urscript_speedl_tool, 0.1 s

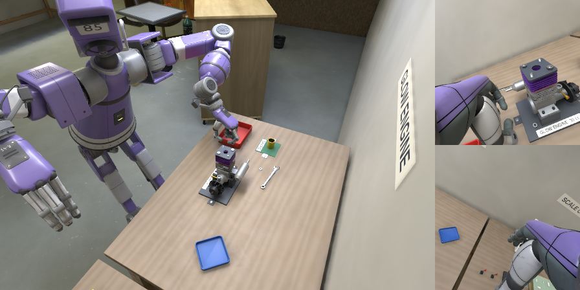R -311 411 298, 0 100 0, 79 0 -61, 96, tips 15 -12 123, 21 106 124, 4 106 125, -13 107 122. L 24 684 756, -9 97 -23, -91 2 41, 9, tips 18 -30 106, 18 -65 108, 6 -43 74, -10 -41 66. Base. Camera 796, 0 68 74, 100 1 0

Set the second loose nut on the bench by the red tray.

speedl(in_tool([0.000, 0.000, 0.000, 0.00, 0.00, 0.00]), a=5) # right
rq_move(0) # right
set_thumb([0.000, 0.000, 0.000]) # right
set_index([0.000, 0.000, 0.000]) # right
set_middle([0.000, 0.000, 0.000]) # right
set_ring([0.000, 0.000, 0.000]) # right
speedl(in_tool([-0.004, 0.001, 0.164, 0.09, 0.08, -0.39]), a=5) # left
rq_move(231) # left
set_thumb([0.000, 0.000, 0.000]) # left
set_index([0.000, 0.000, 0.000]) # left
set_middle([0.000, 0.000, 0.000]) # left
set_ring([0.000, 0.000, 0.000]) # left
set_base([0.000, 0.000, 0.00])
